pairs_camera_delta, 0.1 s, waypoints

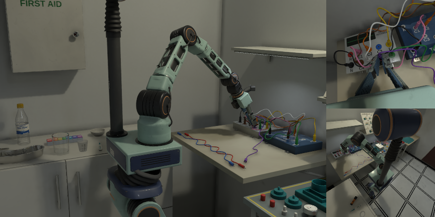R 472 67 1803, 51 75 41, 41 20 -89, 10. Base. Camera 555, 0 -97 -23

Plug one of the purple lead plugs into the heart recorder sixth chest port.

position x=-2 y=+19 z=+3 rotation rx=-0.4 ry=-0.4 rz=+1.5 grip=-10 | base forward=+0 left=+0 turn_left=+0.0
